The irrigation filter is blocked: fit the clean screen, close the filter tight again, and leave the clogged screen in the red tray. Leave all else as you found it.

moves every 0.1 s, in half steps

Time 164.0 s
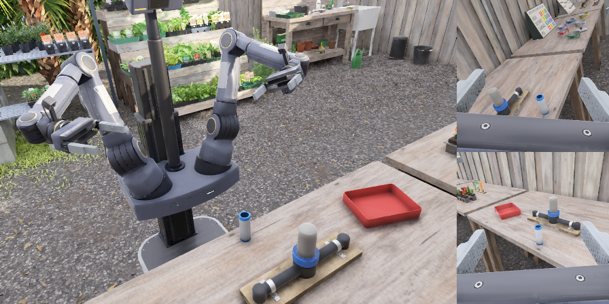C529 R422586426597507475475500403110e370562515 L528574467451507413421538547110e502558573

hold
R500496500 L500496500
R500484500e500486500 L500484500e500486500
R499470501e500468500 L499470501e500468500
R499458501e500458500 L499458501e500458500
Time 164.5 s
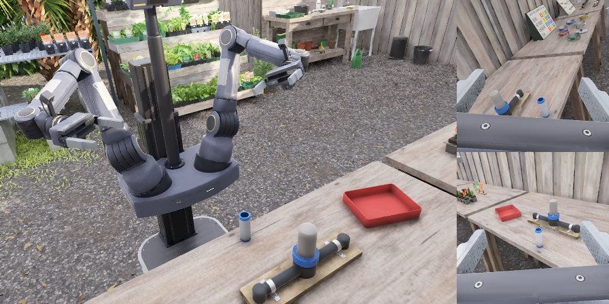C529 R422582426597507475475500403110e370559516 L528569467451507413421538547110e502554573

R500450500e500458503 L500450500e499458501
R500448500e500458503 L500448500e499458501
R499452501e500458503 L499454501e500458500
R499456501e500458500 L499458501e500458500
R500458500e500458500 L500458500e500458500
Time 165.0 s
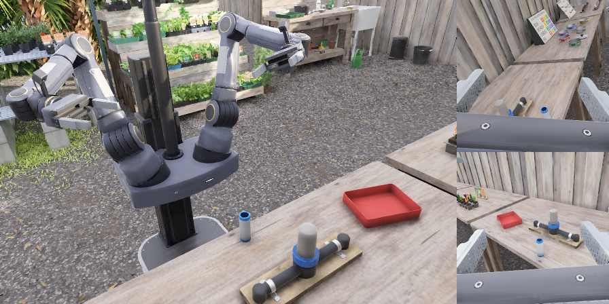C529 R422569426597507475475500403110e370547516 L528558468451507413421538547110e502543573

R500460500e500460500 L500458500e500460500
R500460500e500460500 L500460500e500460500
R500460500e500458500 L500460500e500458500
R500462500e500460500 L500460500e500460500
R500462500e500460500 L500460500e500460500
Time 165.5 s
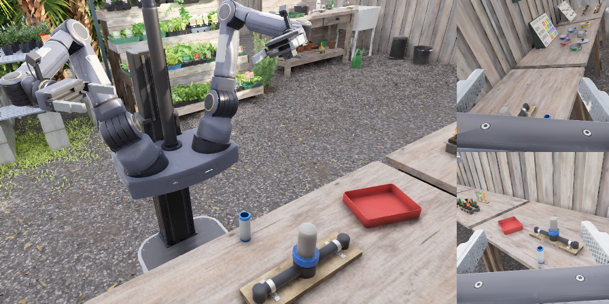C529 R422558426597507475475500403110e370536516 L528546467451507413421538547110e502532573

R499468501e500458497 L499468501e501460499
R499480501e500468497 L499482501e501468499
hold
hold
hold
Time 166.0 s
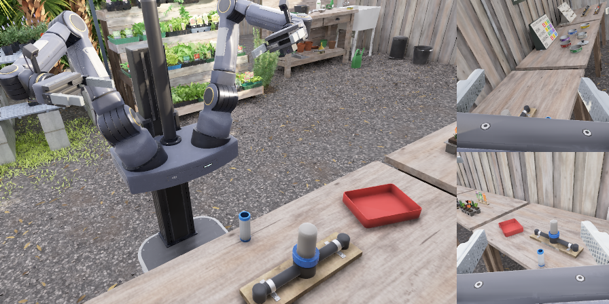C529 R422555426597507475475500403110e370530515 L528543467451507413421538547110e502526573

hold
hold
B504501500
B514504500
B529508500
B543512500
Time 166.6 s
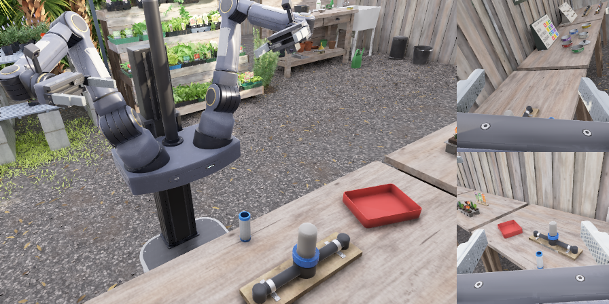C529 R424554424597507475475500403110e374530511 L530542466451507413421539547110e507526569

B551514500
B554514500
B553514500
B545512500
B532509499
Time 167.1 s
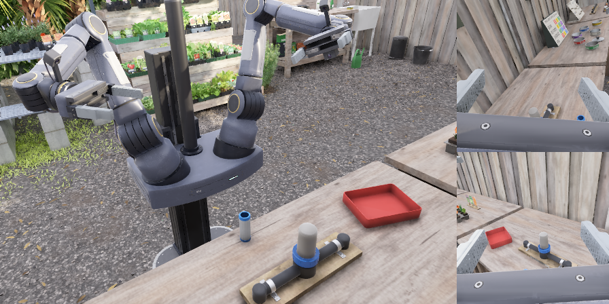C529 R446555403597507475475501403110e395530492 L553543445451507413421538547110e528526550

B518505500
hold
L494496506
hold
hold
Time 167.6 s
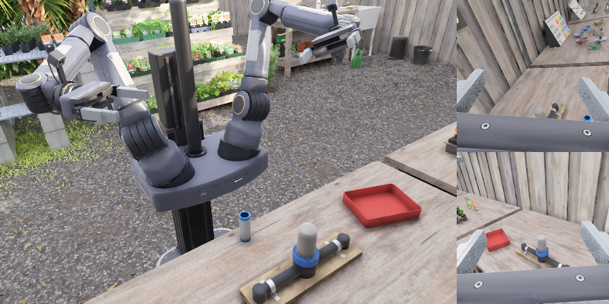C529 R450554400597507475475500403110e398530489 L557542442451507413421539547110e531526547

hold
hold
hold
R510506498501500504500
R523516494503500511500
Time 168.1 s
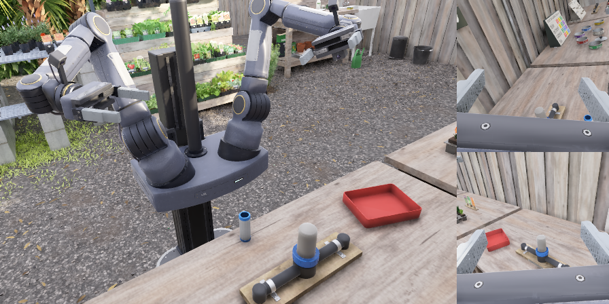C529 R451555399597508476475500403110e399530489 L557542441451507413421538547110e531526547

R542530488503500520500
R561540484506500528496
R575550481509500534500
R579554479509500537494
R580556478507500538500
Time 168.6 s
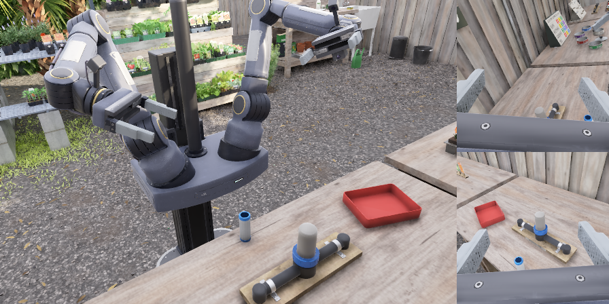C529 R466565395592531477476500403104e400528483 L557542441451507413421538547110e531526547

R580556478507500538500
R579554479507500538500
R579554479509500540496
R579554479509500540500
R578554478507500538500
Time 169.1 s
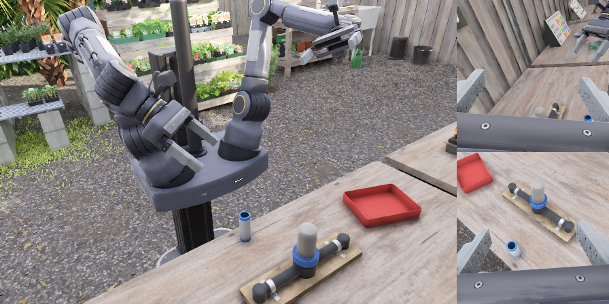C529 R490581389573566482477499403100e404524462 L557542441451507413421538547110e531526547

R576552479507500538500
R576550479509500537496
R576548479507500535500
R578552478507500538500
R573550480507500538500
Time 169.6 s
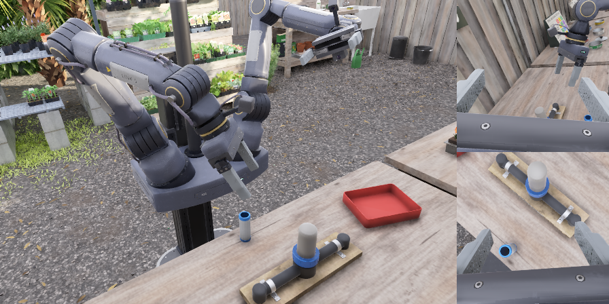C529 R511596383546588489478499402096e417529427 L557542441452507413421538547110e531526547

R575550481507500538496
R575548481507500538500
R572548481507500538500
R563542484507498532500
R554534485506498528500
